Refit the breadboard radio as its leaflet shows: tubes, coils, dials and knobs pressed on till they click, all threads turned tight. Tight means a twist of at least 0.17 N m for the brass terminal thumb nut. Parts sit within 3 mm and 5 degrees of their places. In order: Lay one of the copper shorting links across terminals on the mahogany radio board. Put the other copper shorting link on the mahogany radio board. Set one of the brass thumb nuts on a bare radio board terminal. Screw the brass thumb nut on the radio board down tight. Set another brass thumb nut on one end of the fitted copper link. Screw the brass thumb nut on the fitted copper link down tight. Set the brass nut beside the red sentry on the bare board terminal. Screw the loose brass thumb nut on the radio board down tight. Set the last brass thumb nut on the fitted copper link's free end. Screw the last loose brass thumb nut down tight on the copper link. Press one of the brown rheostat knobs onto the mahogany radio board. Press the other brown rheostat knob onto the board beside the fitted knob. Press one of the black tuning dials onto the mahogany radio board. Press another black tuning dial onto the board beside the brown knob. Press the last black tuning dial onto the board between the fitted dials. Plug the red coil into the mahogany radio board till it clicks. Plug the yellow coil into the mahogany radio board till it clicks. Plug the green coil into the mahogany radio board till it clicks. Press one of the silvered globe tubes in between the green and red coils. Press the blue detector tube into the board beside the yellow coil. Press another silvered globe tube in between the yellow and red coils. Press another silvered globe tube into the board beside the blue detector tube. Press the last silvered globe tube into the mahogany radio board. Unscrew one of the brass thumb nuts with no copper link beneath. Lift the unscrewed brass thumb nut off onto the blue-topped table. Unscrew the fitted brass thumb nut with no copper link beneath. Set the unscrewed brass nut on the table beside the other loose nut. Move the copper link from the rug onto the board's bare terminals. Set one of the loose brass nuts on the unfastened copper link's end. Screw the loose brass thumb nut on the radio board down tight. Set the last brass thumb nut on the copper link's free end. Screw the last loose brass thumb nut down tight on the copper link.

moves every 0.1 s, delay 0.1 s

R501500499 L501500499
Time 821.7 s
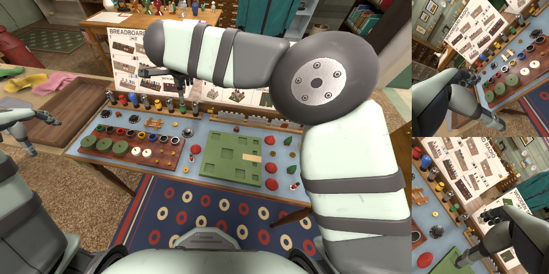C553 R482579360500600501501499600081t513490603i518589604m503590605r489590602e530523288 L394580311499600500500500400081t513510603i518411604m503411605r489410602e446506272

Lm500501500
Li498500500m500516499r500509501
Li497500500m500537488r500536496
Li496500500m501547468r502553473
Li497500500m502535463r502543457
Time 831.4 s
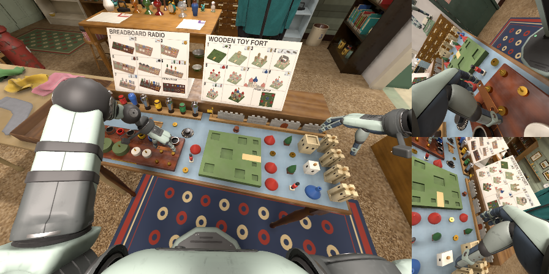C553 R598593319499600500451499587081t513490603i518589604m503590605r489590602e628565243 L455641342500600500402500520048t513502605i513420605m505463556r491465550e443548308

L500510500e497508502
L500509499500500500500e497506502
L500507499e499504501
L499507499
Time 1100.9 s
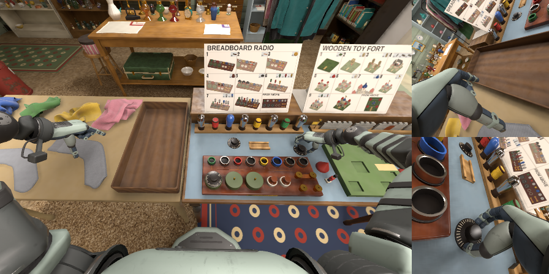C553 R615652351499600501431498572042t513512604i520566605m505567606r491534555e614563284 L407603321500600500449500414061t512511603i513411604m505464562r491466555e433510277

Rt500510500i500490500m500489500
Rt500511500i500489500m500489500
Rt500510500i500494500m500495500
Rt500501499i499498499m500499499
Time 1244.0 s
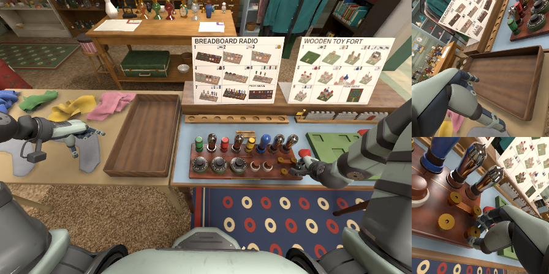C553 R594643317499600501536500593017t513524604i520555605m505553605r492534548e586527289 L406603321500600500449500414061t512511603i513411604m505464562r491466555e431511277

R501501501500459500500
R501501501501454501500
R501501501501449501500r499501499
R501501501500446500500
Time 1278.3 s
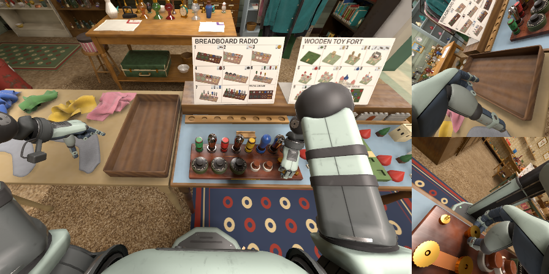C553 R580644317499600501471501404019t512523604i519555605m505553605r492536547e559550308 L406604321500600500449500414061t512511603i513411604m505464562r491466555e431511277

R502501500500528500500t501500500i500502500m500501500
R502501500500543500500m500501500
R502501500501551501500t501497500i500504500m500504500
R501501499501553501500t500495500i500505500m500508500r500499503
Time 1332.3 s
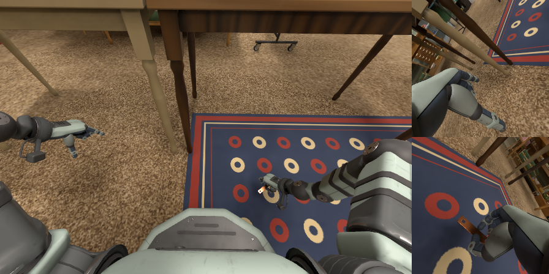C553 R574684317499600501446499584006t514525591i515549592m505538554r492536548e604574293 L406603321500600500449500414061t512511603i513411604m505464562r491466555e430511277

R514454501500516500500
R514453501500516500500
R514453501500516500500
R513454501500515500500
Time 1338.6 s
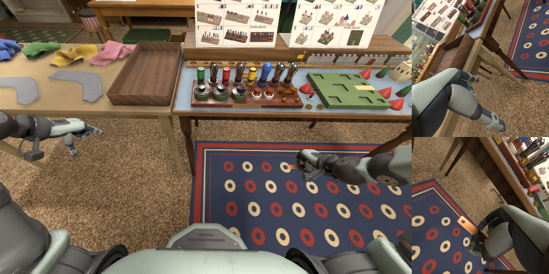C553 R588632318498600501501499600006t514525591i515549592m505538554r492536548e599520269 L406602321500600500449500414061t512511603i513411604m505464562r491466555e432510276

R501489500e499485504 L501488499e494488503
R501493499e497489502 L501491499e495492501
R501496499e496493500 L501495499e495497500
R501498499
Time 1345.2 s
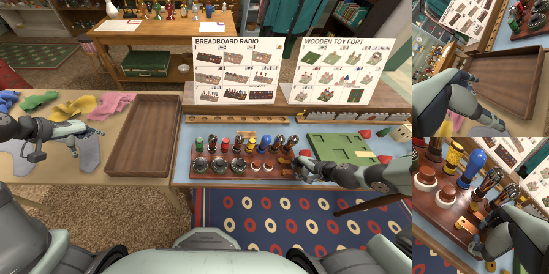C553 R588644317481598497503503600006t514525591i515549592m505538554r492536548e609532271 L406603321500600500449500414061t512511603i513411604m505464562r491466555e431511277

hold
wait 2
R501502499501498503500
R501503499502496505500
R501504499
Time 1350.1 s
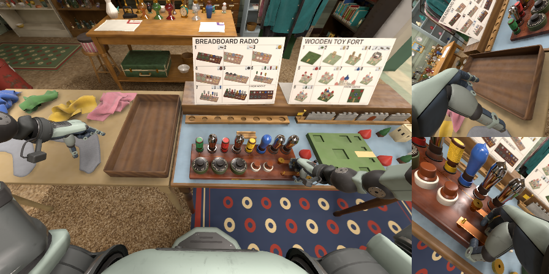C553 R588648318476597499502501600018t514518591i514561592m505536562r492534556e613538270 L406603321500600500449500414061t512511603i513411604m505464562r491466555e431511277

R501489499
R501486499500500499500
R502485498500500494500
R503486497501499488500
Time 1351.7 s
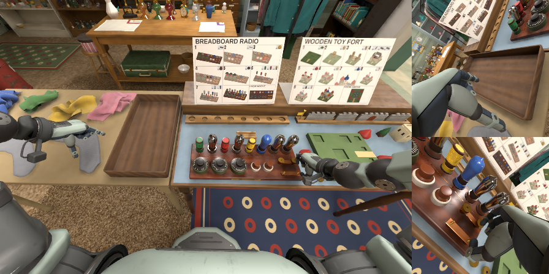C553 R590636316499600501501499600021t514516592i514563595m505536565r492534556e602523270 L406603321500600500449500414061t512511603i513411604m505464562r491466555e431511277

Rt501476509i504523507m500546537
Rt499481503i503514502m501545523
Rt498490499i504506499m501534506
hold
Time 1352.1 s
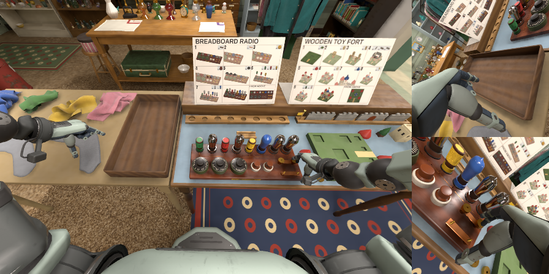C553 R590636316499600501501499600080t514491604i518588604m505580606r492534556e602524270 L406603321500600500449500414061t512511603i513411604m505464562r491466555e431511277

hold
Rm500502500
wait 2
R510499498500498500500t500508501i500493501m500496500
R520497497500496500500t500511501i500489501m500492500
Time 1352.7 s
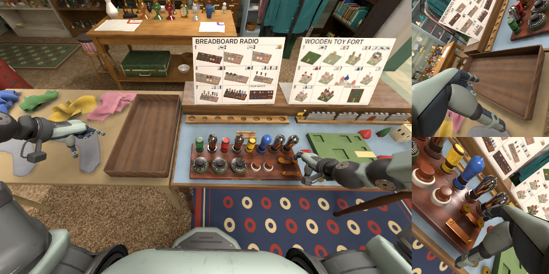C553 R590636316499600501501499600081t513489603i520589604m505589605r492534556e602524270 L406603321500600500449500414061t512511603i513411604m505464562r491466555e431511277

R530497496500493500500t500513501i500488501m500490500
R536498496500492500500t500512500i500489500m500489500e507500489
R542499496500491500500t500511500i500489500m500489500e505503495
R544501496500490500500t500511500i500489500m500489500e508506496
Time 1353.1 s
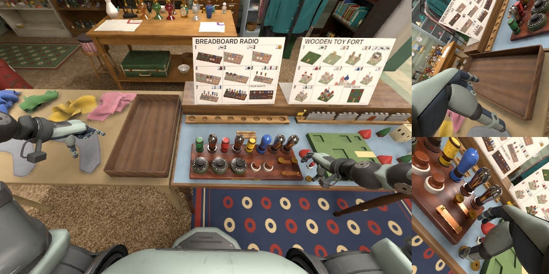C553 R601635316499600501492499600061t513503604i520576605m505579605r492534556e606524265 L406603321500600500449500414061t512511603i513411604m505464562r491466555e431511277

R541503496500490500500t500506500i500495500m500489500e511510495
R535505496501492500500t500505500i500496500m500495500
R524510497501495500500t500499500i500499500
R513513498500497500500t500504500i500497500m500499500r500500499
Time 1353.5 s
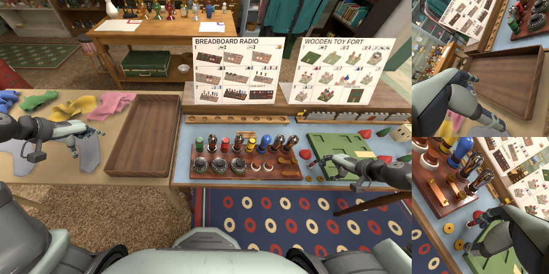C553 R617636314499600501478499598041t513513604i520566605m505566605r492534556e611528263 L406603321500600500449500414061t512511603i513411604m505464562r491466555e431511277

R505511499t499500500i500499500r500499500
Rt500503500i500498500m500498500r500499500
Rt501509499i499495500m500495499r500500498
Rt501500500i499500500m500499500r500501500
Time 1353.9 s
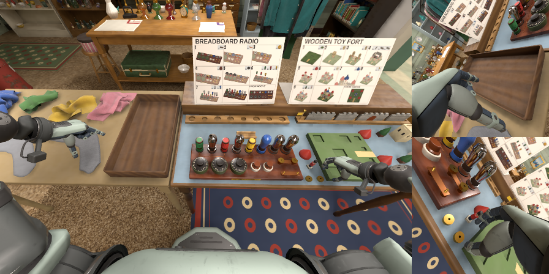C553 R621639314499600501476499597038t512514604i520564605m505565605r492533555e613532263 L406603321500600500449500414061t512511603i513411604m505464562r491466555e431511277

R501502500t500498500i500501500
R501510500r500500501
R502519499
R502523499
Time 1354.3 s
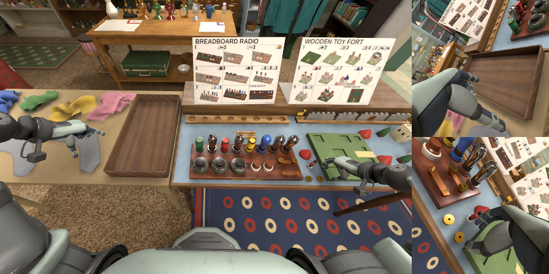C553 R620641314499600501476499597035t513516604i520563605m505564605r492534555e614533264 L406603321500600500449500414061t512511603i513411604m505464562r491466555e431511277

R501523500
R501520500501500500500
R501517500
R501514500
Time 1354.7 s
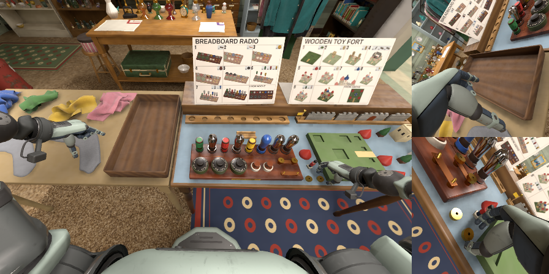C553 R621650314499600501476499597036t513515604i520564605m505564605r492534555e617541265 L406603321500600500449500414061t512511603i513411604m505464562r491466555e431511277

R501511499
hold
hold
hold
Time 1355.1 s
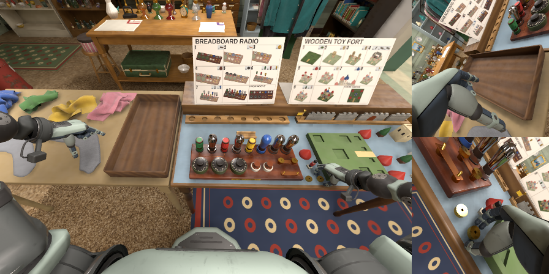C553 R621654314499600501476498597036t513515604i520564605m505564605r492534555e619544266 L406603321500600500449500414061t512511603i513411604m505464562r491466555e431511277

Rt500504500i500497500m500497500
R501501499500501500500t500507500i500493500m500493500
Rt500510500i500490500m500490500
Ri500492500m500492500
Rt500504499i500498499m500498499
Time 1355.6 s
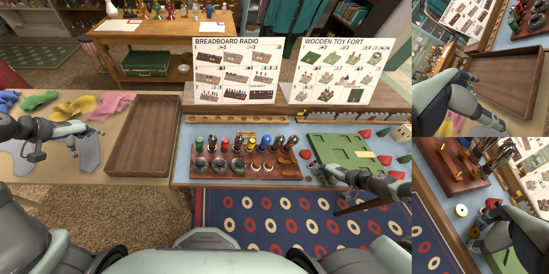C553 R621653314499600501477498597021t513522604i520556606m505556605r492534555e619544266 L406603321500600500449500414061t512511603i513411604m505464562r491466555e431511277

Rt501509497i499496498m500498498r500500498
Rt501514496i499494498m500496498
Ri499493498r500500497
Rt501508498m500497499
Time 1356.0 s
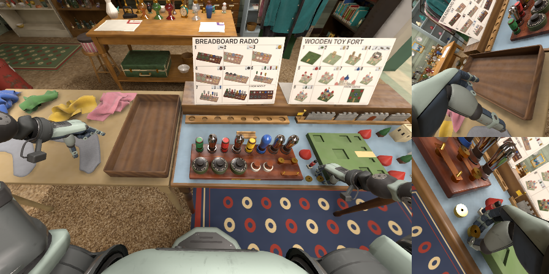C553 R621653314499600501477498597018t513525604i520556605m505554604r492534554e619544266 L406603321500600500449500414061t512511603i513411604m505464562r491466555e431511277

R501500500r500500498
R501493500500497501500r500500498
R500485500500492500500i499494499r500500498
R499479500500485500500
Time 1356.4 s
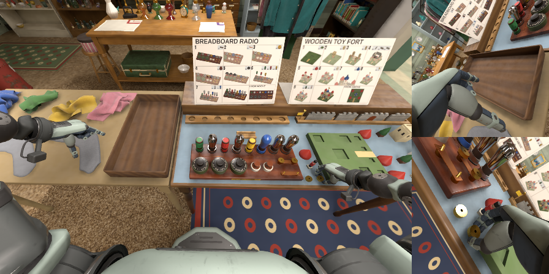C553 R621652314499600501476498597018t513524604i520556605m505554604r492534551e618543266 L406603321500600500449500414061t512511603i513411604m505464562r491466555e431511277

R497478500500478500500r500500498
R493477501500473500500
R488478501500471500500
R482480502500471501500m500498500r500501499
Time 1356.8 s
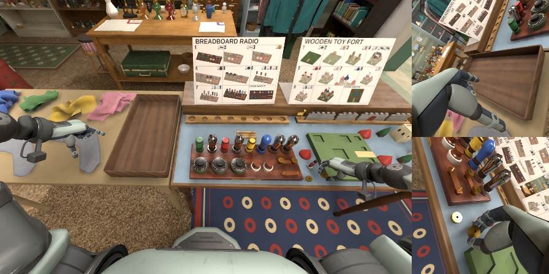C553 R619643315499600501449498586018t513524604i520556605m505554604r492534549e615538267 L406603321500600500449500414061t512511603i513411604m505464562r491466555e431511277

R478484503500471501500
R476490503500471500500
R474494503500470500500t501509498i499492498m500496499r500501499
R473498503500470500500
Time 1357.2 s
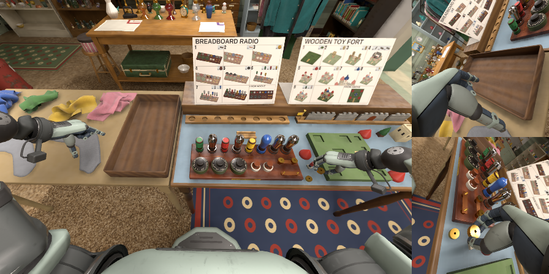C553 R610635316499600501417498556018t513524604i520556605m505554605r492535548e610534272 L406603321500600500449500414061t512511603i513411604m505464562r491466555e431511277

R473500503500471501500e484499520
R475503503500474501500e484500519
R480505502500478500500
R487510501500484500500
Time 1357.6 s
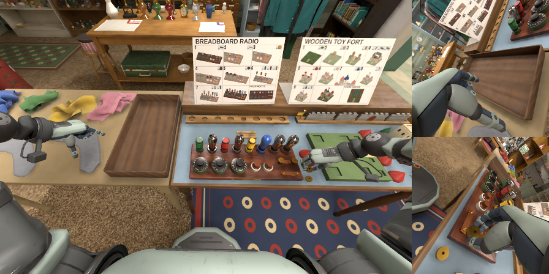C553 R597635317498600501401498514018t513524604i520555605m505553605r492536547e602535283 L406603321499600500449500414061t512511603i513411604m505464562r491466555e431511277

R493513500500491500500
R498510500
hold
hold
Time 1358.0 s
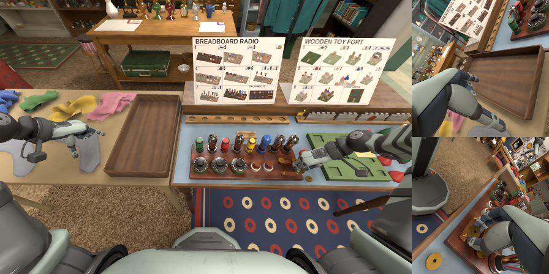C553 R594639318499600501400499502018t513524604i520555605m505553605r492536547e601538286 L406603321500600500449500414061t512511603i513411604m505464562r491466555e431511277

hold
R501504499
R502508500
R502510500
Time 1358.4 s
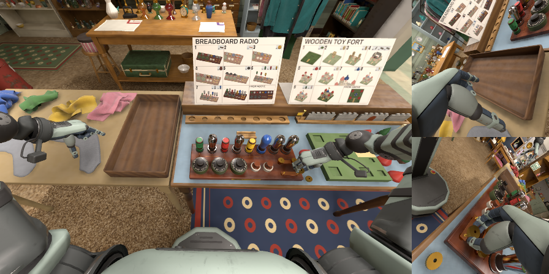C553 R594640318499600501400499502018t513524604i520555605m505553605r492536547e601539286 L406603321500600500449500414061t512511603i513411604m505464562r491466555e431511277

R501509500t502510497m500498499r500501500
R500507499
R501507499
hold
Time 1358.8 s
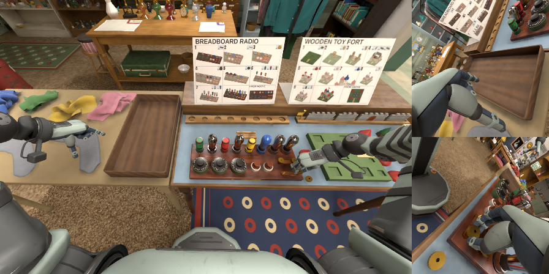C553 R594643318499600501400499502018t513524604i520555605m505553605r492536547e602541287 L406603321500600500449500414061t512511603i513411604m505464562r491466555e431511277

hold
hold
R501500498500521500500t502511497
R501500498500543500500t502512497m500497499
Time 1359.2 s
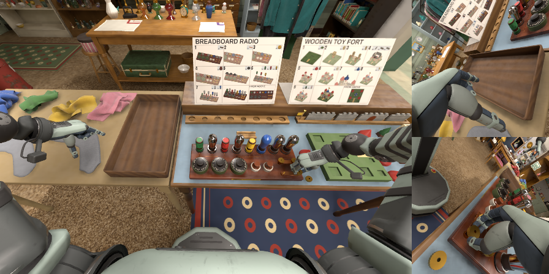C553 R595643318499600501400499505018t513524604i520555605m505553604r492537547e602542287 L406603321500600500449500414061t512511603i513411604m505464562r491466555e431511277

R501500497500552501500
R501500498500553501500t503514496i499492498m500496499
R501501498500553500500t504516495i498491497m500495498
R501500499500554500500t504518495i498490497m499494498
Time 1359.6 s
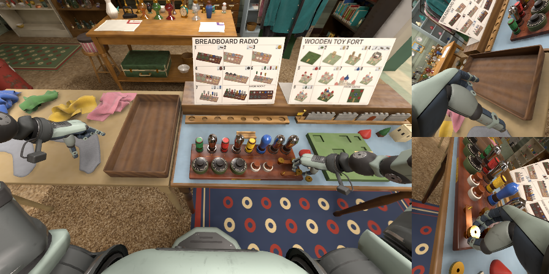C553 R594643317498600501431498572018t512524604i520555605m505554605r492537547e606535278 L406603321500600500449500414061t512511603i513411604m505464562r491466555e431511277

R501500499500553500500
R501501499500552500500
R501501499500546500500m500494498e480488512
R501501499500540500500e476489517
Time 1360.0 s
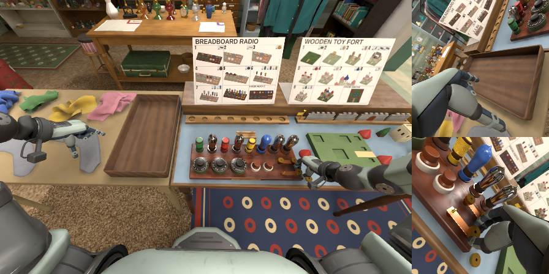C553 R594643317498600501500499600017t513525604i520555605m504554605r492537547e605530275 L406603321500600500449500414061t512511603i513411604m505464562r491466555e431511277

R501501499499536499500
R501501498499534499500
R501501499500533500500
R501501499501533500500
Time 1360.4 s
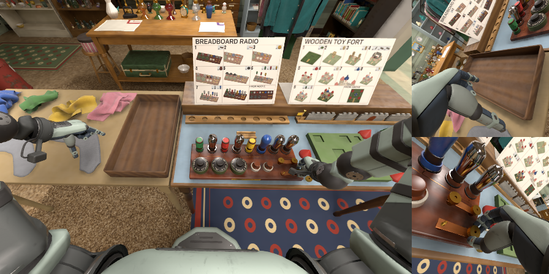C553 R595643316499600500549501587017t513525604i520555605m505554605r492537547e591527285 L406603321499600500449500414061t512511603i513411604m505464562r491466555e431511277

R501501499501535500500
R501501499500538500500
R501501499500540500500
R501501499500546500500
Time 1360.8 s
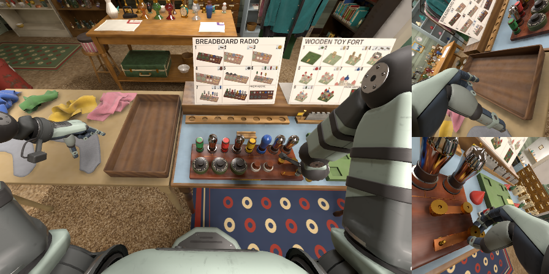C553 R595644316498600500585501552017t513525604i520555605m505554605r492537547e569528296 L406603321500600500449500414061t512511603i513411604m505464562r491466555e432511277

R501501499500551500500
R501501499500553500500
R501500499500550500500
R501501499500533500500
